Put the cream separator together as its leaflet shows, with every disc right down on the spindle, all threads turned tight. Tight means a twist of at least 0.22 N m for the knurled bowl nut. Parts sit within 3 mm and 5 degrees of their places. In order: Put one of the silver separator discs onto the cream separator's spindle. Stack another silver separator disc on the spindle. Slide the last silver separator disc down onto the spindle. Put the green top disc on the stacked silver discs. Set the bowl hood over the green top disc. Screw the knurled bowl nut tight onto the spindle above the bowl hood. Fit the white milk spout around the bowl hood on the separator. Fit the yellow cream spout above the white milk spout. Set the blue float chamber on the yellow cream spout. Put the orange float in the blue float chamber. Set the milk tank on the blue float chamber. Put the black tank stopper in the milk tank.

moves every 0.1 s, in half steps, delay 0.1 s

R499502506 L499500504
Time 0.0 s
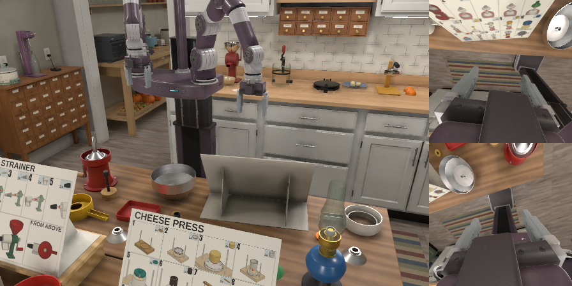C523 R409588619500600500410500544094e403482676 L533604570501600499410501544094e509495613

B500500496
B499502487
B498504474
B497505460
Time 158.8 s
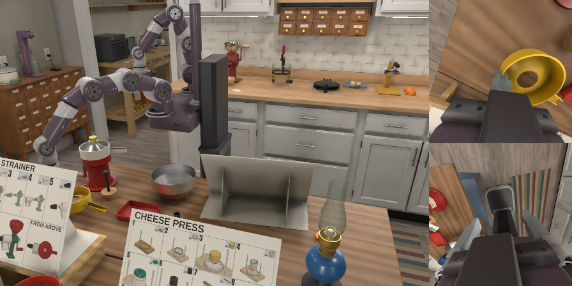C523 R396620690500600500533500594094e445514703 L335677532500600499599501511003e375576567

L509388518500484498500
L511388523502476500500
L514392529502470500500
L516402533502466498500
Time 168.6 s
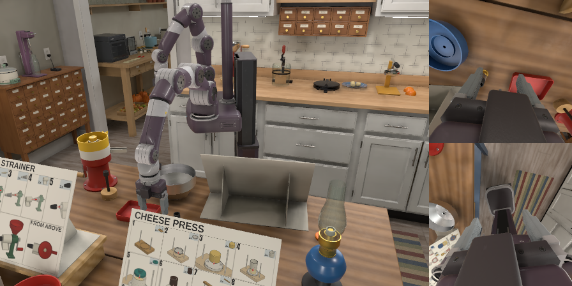C523 R432620661500600500495500600094e474513695 L448671494501600501405501531076e462562543

B460502550
B473501535
B488501517
hold
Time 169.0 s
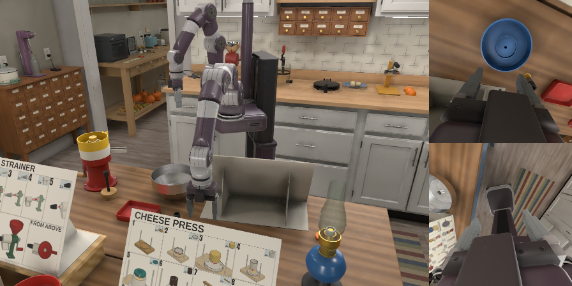C523 R448619652500600500482500598094e485514690 L486670489500600501402500519076e497562538

hold
hold
hold
hold
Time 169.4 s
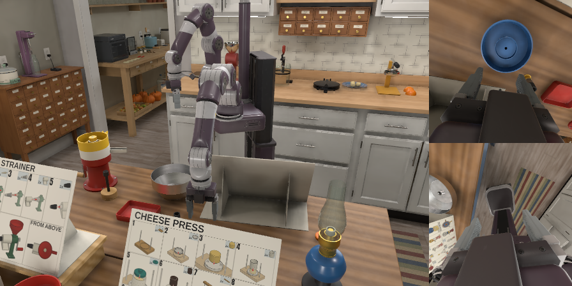C523 R447620651500600500482500598094e486513690 L485671488501600501402501519076e498562538

hold
hold
hold
hold
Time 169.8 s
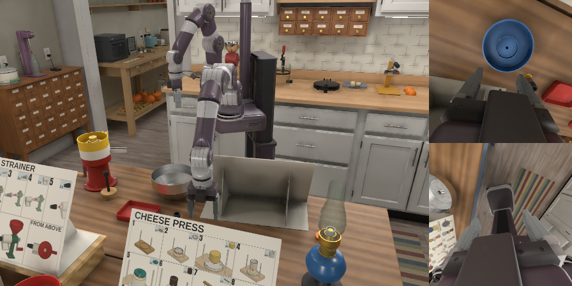C523 R447620652500600500482500598094e486513690 L485671489501600501402501519076e498562538

L498506495
L492512480
L485520468
R501502503 L481524461
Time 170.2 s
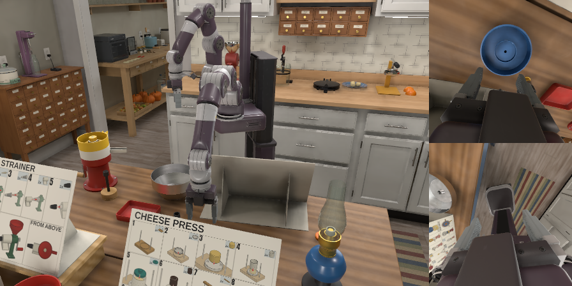C523 R447620652500600500482500598094e486513690 L483673484501600501402500519076e496568536

L485522468497500501500
L490514479
L496504494
hold
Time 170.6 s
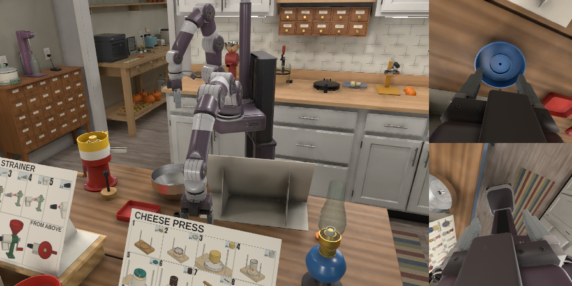C523 R447620651500600500482500598094e486513690 L480677478501600501402500519076e495574534

hold
hold
hold
hold
hold
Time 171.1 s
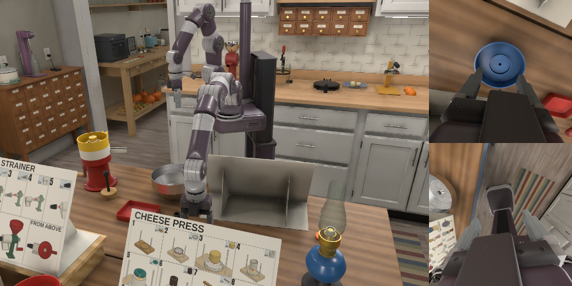C523 R447620652500600500482500598094e486513690 L480677478500600500402500519076e495575534

L504500504
hold
hold
hold
L504514506
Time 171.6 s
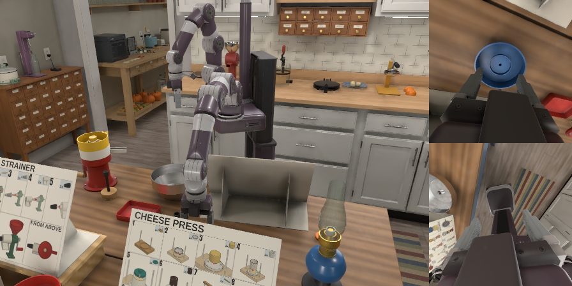C523 R447620652500600500482500598094e486513690 L480677478500600500402500519076e495575533

L504532506
L504544506
L504548506
L504542506499500502500
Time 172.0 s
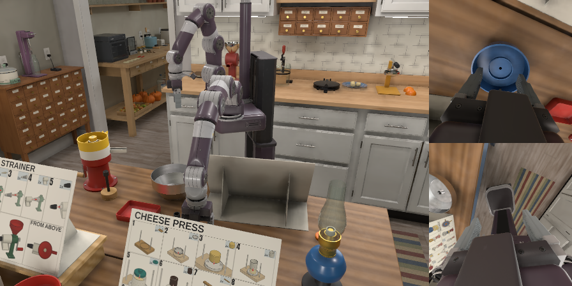C523 R447620652500600500482500598094e486513690 L480684478500600500402500519076e495580532

L502532505
L501520507
L503514508
L504506506
